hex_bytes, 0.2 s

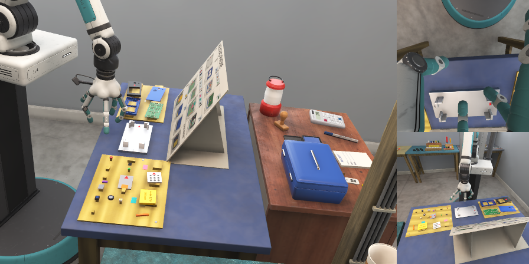R -240 714 1246, -3 100 0, 85 2 53, 75, tips 0 -48 147, 112 -36 129, 26 36 147, -26 36 147, -112 -36 129. Base. Camera 786, 6 51 86, 99 -12 0

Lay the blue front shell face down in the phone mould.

9079267FD7F580D9499A380082D7F38008008007EA7E97F981D7DD7F2800800800800800800
